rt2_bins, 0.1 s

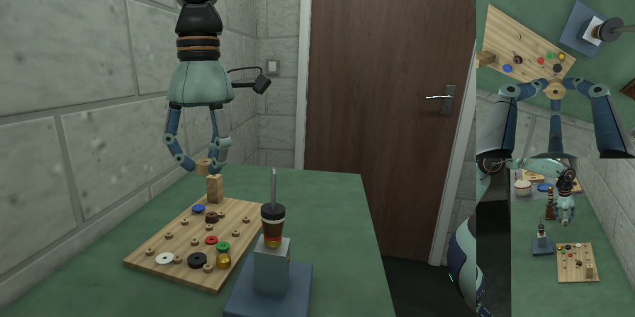R 421 321 1052, 0 0 -100, -21 98 0, 29, tips 0 -23 146, 19 11 146, -20 11 146. Base. Camera 133 633 1190, 56 -77 -30, -82 -58 -2

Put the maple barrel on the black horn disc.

0 114 129 140 128 128 128 229 128 128 128 128 128 128 128 128 128 128 128 128
